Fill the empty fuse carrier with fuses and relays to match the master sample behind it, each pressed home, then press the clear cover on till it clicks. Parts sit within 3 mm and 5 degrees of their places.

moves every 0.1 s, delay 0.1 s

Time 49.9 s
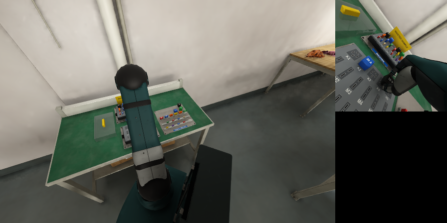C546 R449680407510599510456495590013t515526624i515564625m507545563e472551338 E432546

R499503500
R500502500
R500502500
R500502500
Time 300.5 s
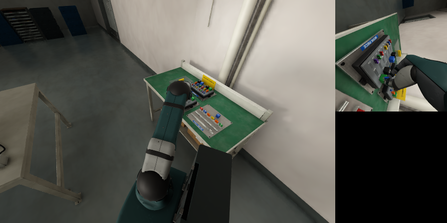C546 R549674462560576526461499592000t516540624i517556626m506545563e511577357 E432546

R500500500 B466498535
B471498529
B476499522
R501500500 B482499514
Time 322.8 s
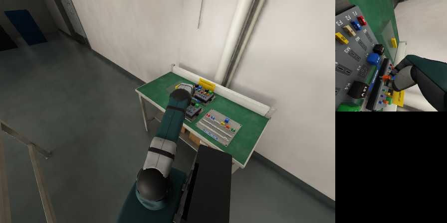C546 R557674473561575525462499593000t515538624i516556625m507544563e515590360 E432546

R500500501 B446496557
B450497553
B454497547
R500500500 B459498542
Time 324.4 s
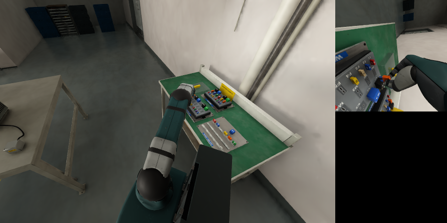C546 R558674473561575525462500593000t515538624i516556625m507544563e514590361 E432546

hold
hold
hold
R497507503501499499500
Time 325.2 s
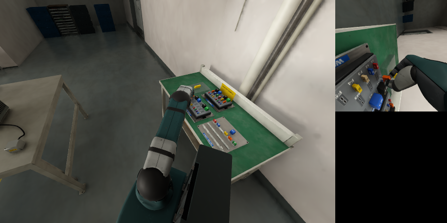C546 R556679475562574528461498592000t515538624i516556625m507544563e513595362 E432546

hold
hold
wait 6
R500502500501500500500
R500503500501501501500
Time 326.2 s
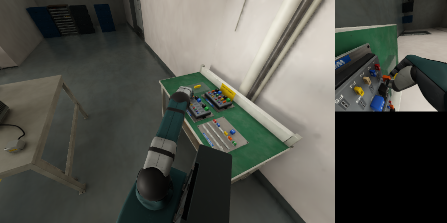C546 R556680476562573529460497592000t515538624i516556625m507544563e513595363 E432546

R500503500501501501500
R500503500
hold
R500502500
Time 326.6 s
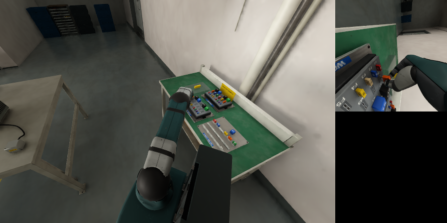C546 R556681476562573529461496592000t515538624i516556625m507544563e514596363 E432546

R500503500
hold
R500504500
R501504500
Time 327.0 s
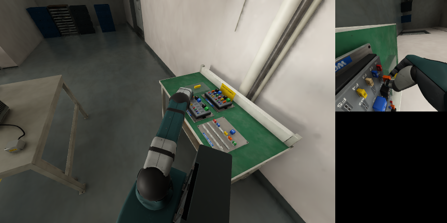C546 R556682476562573529461496592000t515538624i516556625m507544563e514597363 E432546

R501504499
hold
hold
hold
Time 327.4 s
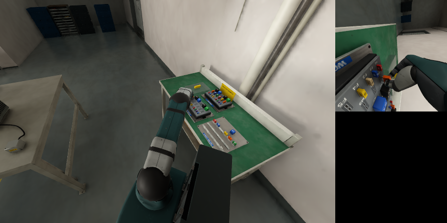C546 R556682476562573529461496592000t515538624i516556625m507544563e514597363 E432546

hold
R500501500
R500499500
R500498500
R500497500
R500496500
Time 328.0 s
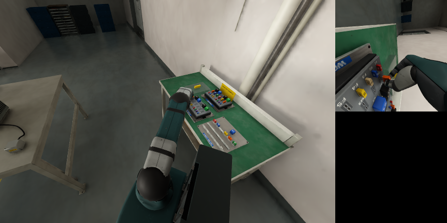C546 R556681476562573529461496592000t515538624i516556625m507544563e514596363 E432546

R500496500
hold
hold
hold
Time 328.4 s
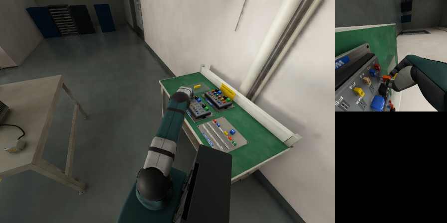C546 R556680476562573529461496592000t515538624i516556625m507544563e514595363 E432546

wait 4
R499501500
R499503499
R500503499
R500502500
R500502500
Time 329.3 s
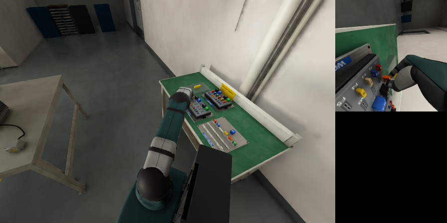C546 R556681476562573529461496592000t515538624i516556625m507544563e514596363 E432546

R500503500
hold
R500502500
R500503500
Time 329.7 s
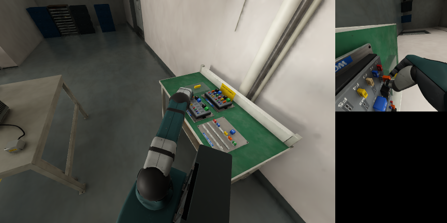C546 R556682476562573529461496592000t515538624i516556625m507544563e514597363 E432546

hold
R500502500
hold
hold
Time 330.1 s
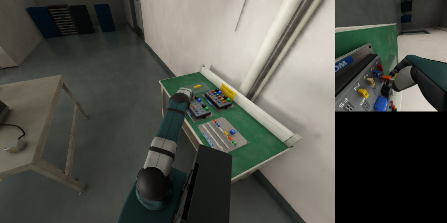C546 R556682476562573529461496592000t515538624i516556625m507544563e514597363 E432546

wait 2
R501504499t505526488i505474487m500501501
R501505499t506534482i507467481
R500507499499500501500i507466480m500501500
R500508499t506534482
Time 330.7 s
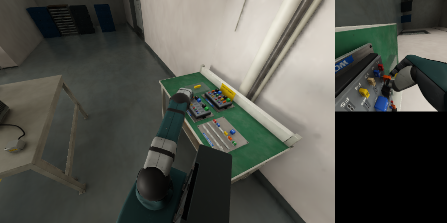C546 R556683476562573529462496592000t515539623i516556625m507545563e514598364 E432546

R501508499
R501509499
R501510499
R501511499499500500500
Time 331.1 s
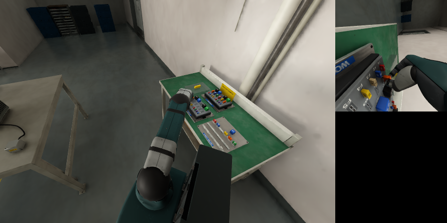C546 R556684476562573529462495592000t514540623i516556625m507545563e514599364 E432546

R501513498
R501514498
hold
R501510499
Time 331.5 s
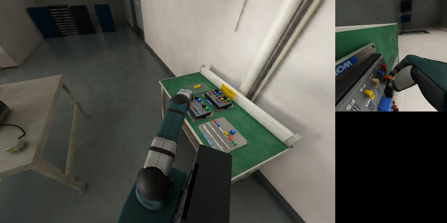C546 R556685476562573530462495592000t514540623i516556625m507545563e514599364 E432546

hold
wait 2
R500505500t503518493i504481492
R500500500t500499500i500499500
R500501500t499498500i498502500
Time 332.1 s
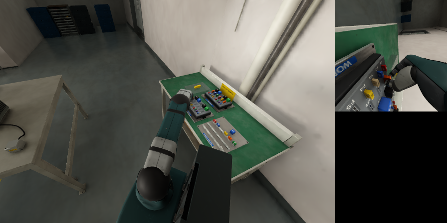C546 R556685476562573529462495592000t515539623i523556626m507545563e514599364 E432546

R499502499t498496500i492504500
R500500500i497503499
hold
R500498500t500498500i499501500m500500502
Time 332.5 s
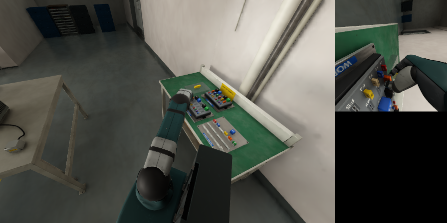C546 R556685476561574529462496592002t514535624i516560625m507545563e514599363 E432546

R500495500t501498500m500498504
R500492500t501497500m499498508
R500489499t501495501i499503500m499499504
R499483497
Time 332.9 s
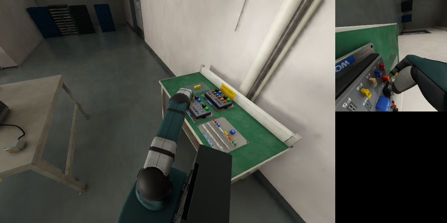C546 R556682476561573529461496592004t515533624i516561626m506543568e514596363 E432546

R497479492m500500502
R493482479498500500500m500500502
R490488466497500500500m500500502
R488494460497500500500m500500502
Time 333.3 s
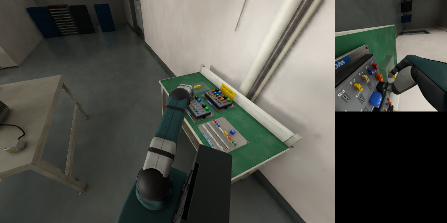C546 R554675469561574528461498592009t515529625i515564626m506544571e512582359 E432546

R488498458m500500502
R489500462498500500500m500500502
R492501469497500500500m500500502
R496501483m500500502
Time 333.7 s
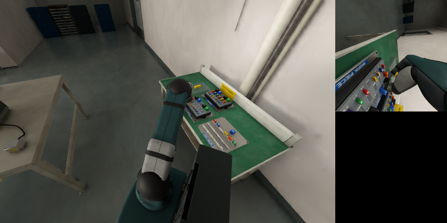C546 R548674452561574526461500592010t515529625i515565626m506543573e510570353 E432546

hold
R501501499
hold
B500500500
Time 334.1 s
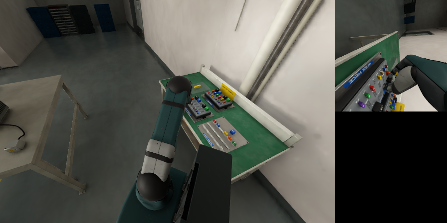C546 R548674449561575525461501592010t515529625i515565626m506543574e510569352 E432546

B503500497
B508500492
B513500488
B519500485
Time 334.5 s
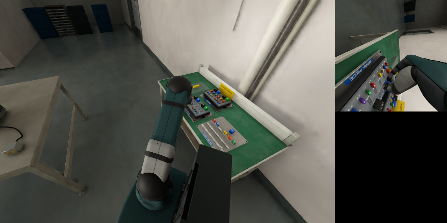C546 R548674449561575525461501592010t515529625i515565626m506543574e510569352 E432546

B524500481
B529500478
R500500500 B534500474
B539500468
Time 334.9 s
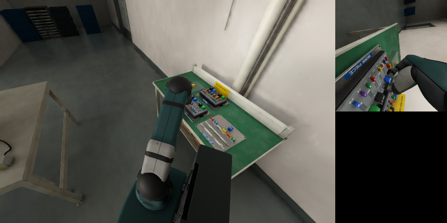C546 R548674449561575525461501592010t515529625i515565626m506543574e509569353 E432546

B543500462
B547500456
B551499450
R501500500 B556499443
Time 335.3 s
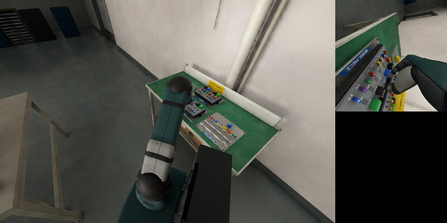C546 R548674449561575525461501592010t515529625i515565626m506543574e509569353 E432546

B559498439
B562498434
B564497431
B567497427
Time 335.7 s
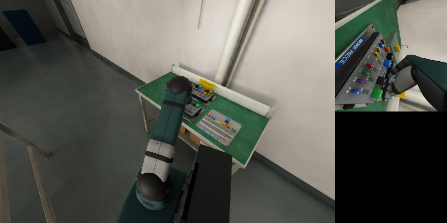C546 R548674449561575525461501592010t515529625i515565626m506543574e509569353 E432546

B568496425
B570496422
B571495422
B572495421
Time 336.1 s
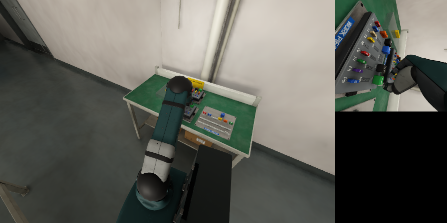C546 R548674449561575525461501592010t515529625i515565626m506543574e509569353 E432546

B573495422
B573495423
B571495423
B570495424
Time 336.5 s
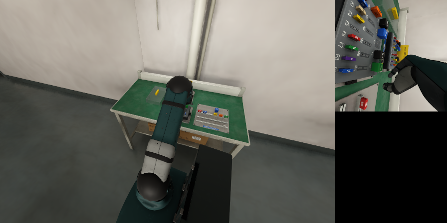C546 R549674449561575525461501592010t515529625i515565626m506543574e509569353 E432546

B569495425
B568495427
B566495430
B563496434
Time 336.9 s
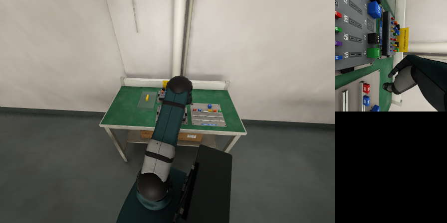C546 R548674449561575525461501592010t515529625i515565626m506543574e509569353 E432546

B559496438
B556496440
B553496444
B549497449
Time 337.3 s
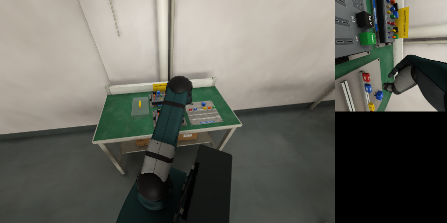C546 R548674449561575525461501592010t515529625i515565626m506543574e509569353 E432546

B544497454
B540498459
R500500500 B535498465
B530498470
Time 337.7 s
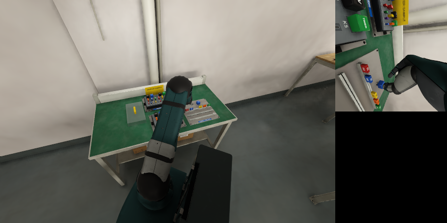C546 R548674449561575525461501592010t515529625i515565626m506543574e510569352 E432546

B525499476
B520499483
R499500500 B515499487
B509499492
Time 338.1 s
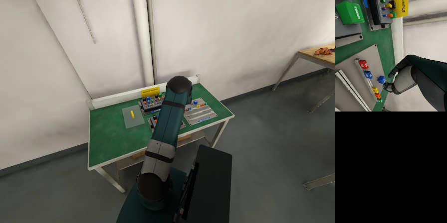C546 R548674449561575525461501592010t515529625i515565626m506543574e510569352 E432546

hold
hold
hold
hold
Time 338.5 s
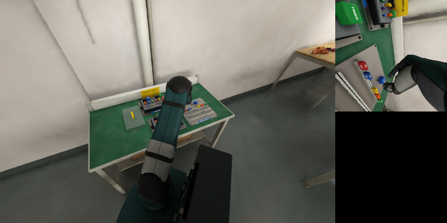C546 R548674449561575525461501592010t515529625i515565626m506543574e510569352 E432546

hold
hold
hold
hold
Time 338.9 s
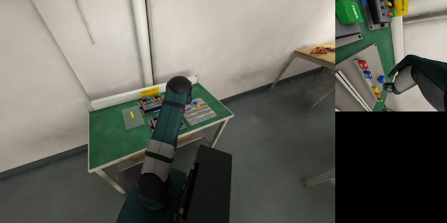C546 R548674449561575525461501592010t515529625i515565626m506543574e510569352 E432546

hold
R499510500
R499520500501500499500
R499525500
